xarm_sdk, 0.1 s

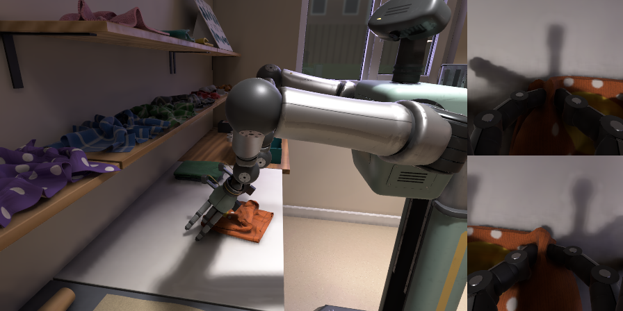R 543 -80 781, 55 -6 -83, -9 -100 0, 3, tips 0 -13 144, 23 86 142, 0 7 144, -23 87 141. L 568 27 783, 53 -16 -83, -27 -96 1, 3, tips 0 16 143, 23 -81 144, 0 -5 143, -23 -88 141. Base. Camera 364 789 1268, 15 -93 -32, -99 -17 2
right.set_servo_cartesian([543.1, -80.2, 780.7, 179.7, -33.5, -5.2])
right.set_gripper_position(17)
right.move_thumb(0.0, -13.4, 143.5)
right.move_index(23.0, 86.3, 141.7)
right.move_middle(0.0, 6.8, 143.6)
right.move_ring(-23.0, 87.0, 140.7)
left.set_servo_cartesian([568.4, 27.2, 782.8, 179.4, -33.7, -15.4])
left.set_gripper_position(17)
left.move_thumb(0.0, 15.7, 143.4)
left.move_index(23.0, -80.9, 144.0)
left.move_middle(0.0, -4.6, 143.4)
left.move_ring(-23.0, -87.6, 140.7)
base.move(0.0, 0.0, 0.0)

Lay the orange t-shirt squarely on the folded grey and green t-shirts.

right.set_servo_cartesian([543.1, -79.9, 778.2, 180.1, -33.3, -5.5])
right.set_gripper_position(0)
right.move_thumb(0.0, 15.8, 126.2)
right.move_index(23.0, 86.9, 141.3)
right.move_middle(0.0, -32.1, 114.3)
right.move_ring(-23.0, 81.1, 143.9)
left.set_servo_cartesian([568.2, 28.2, 778.9, 179.8, -33.4, -15.5])
left.set_gripper_position(0)
left.move_thumb(0.0, -13.7, 126.1)
left.move_index(23.0, -77.3, 145.1)
left.move_middle(0.0, 33.5, 113.2)
left.move_ring(-23.0, -84.0, 142.7)
base.move(0.0, -0.1, 0.0)
